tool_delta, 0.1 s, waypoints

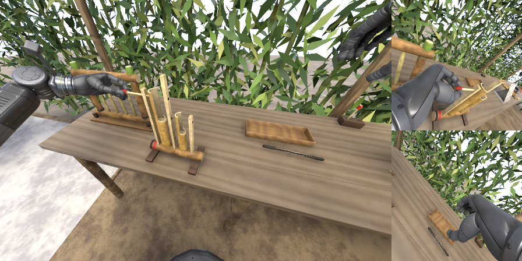R 322 79 278, -4 97 26, -11 -26 96, 58, tips 15 10 124, 21 83 125, 4 83 125, -12 83 121, -28 86 109. L -249 197 419, 91 31 -27, -28 0 -96, 7, tips 15 -36 124, 21 -58 125, 3 -59 125, -13 -53 121, -27 -55 110. Base. Camera 491, -1 68 74, 100 1 0

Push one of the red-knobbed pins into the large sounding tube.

R499500500500501501501i500500500m500500500r500500500 L507501521499498501493t500491497i500504499m501504499r500500500l500500500 B500500500
